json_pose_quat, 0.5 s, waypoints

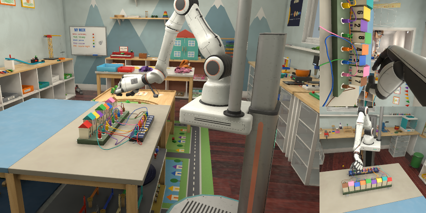R 675 -84 926, 69 -43 -59, 59 79 12, 9, tips 24 44 155, 25 88 157, 9 62 105, -14 58 94, -30 56 84. Base. Camera -274 1303 1338, 43 -86 -28, -89 -45 2
{"arm": {"position": [0.675, -0.084, 0.926], "rotation": [0.445, 0.307, 0.836, -0.092], "gripper": 0.009, "thumb": [0.024, 0.044, 0.155], "index": [0.025, 0.088, 0.157], "middle": [0.009, 0.062, 0.105], "ring": [-0.014, 0.058, 0.094], "little": [-0.030, 0.056, 0.084]}, "base": [0.000, 0.000, 0.000]}

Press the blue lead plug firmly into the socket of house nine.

{"arm": {"position": [0.685, -0.048, 0.848], "rotation": [0.448, 0.218, 0.866, -0.037], "thumb": [0.025, 0.045, 0.155], "ring": [-0.014, 0.058, 0.093], "little": [-0.030, 0.055, 0.084]}}
